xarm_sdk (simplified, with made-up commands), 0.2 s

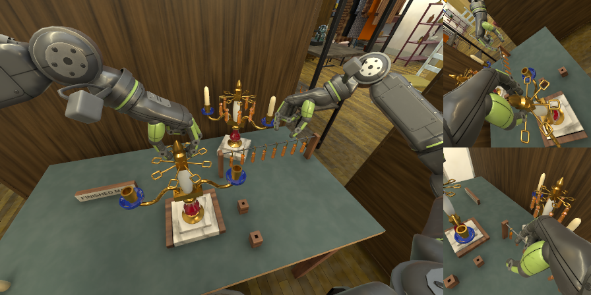R 440 -305 281, -25 43 -87, 87 50 0, 20, tips 15 22 125, 15 71 126, 7 44 74, -10 40 66, -22 39 60. L 384 -2 316, 0 0 -100, -11 99 0, 29, tips 14 -25 124, 24 -69 125, 6 -69 125, -10 -42 58, -22 -41 52. Base. Head -15 42. Camera 103 -23 571, 72 -19 -67, -26 -97 0
right.set_servo_cartesian([440.2, -304.5, 280.6, -179.8, -30.0, 119.8])
right.set_gripper_position(177)
right.move_thumb(14.9, 22.4, 124.7)
right.move_index(15.1, 71.3, 125.6)
right.move_middle(6.7, 43.6, 73.6)
right.move_ring(-10.1, 40.3, 66.2)
right.move_little(-21.7, 39.5, 59.6)
left.set_servo_cartesian([384.5, -2.2, 316.0, 179.8, -0.2, -173.5])
left.set_gripper_position(259)
left.move_thumb(14.3, -24.5, 123.9)
left.move_index(23.9, -68.6, 125.3)
left.move_middle(6.5, -68.9, 125.1)
left.move_ring(-10.0, -41.6, 57.5)
left.move_little(-22.1, -40.9, 52.4)
base.move(0.0, 0.0, 0.0)
head.move(-15.0, 41.9)

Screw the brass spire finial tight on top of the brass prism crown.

right.set_servo_cartesian([440.2, -304.7, 280.4, -179.7, -30.0, 119.8])
right.set_gripper_position(176)
right.move_thumb(14.9, 21.9, 124.8)
right.move_index(15.0, 71.0, 125.6)
right.move_middle(6.6, 43.7, 73.8)
right.move_little(-21.7, 39.6, 59.0)
left.set_servo_cartesian([383.5, -2.8, 316.1, 179.7, -0.2, -150.0])
left.set_gripper_position(258)
left.move_thumb(15.3, -24.5, 123.9)
left.move_index(23.8, -68.0, 125.3)
left.move_middle(6.5, -69.4, 125.1)
left.move_ring(-10.0, -40.6, 63.5)
left.move_little(-21.1, -38.9, 55.4)
base.move(-0.1, 0.0, 0.0)
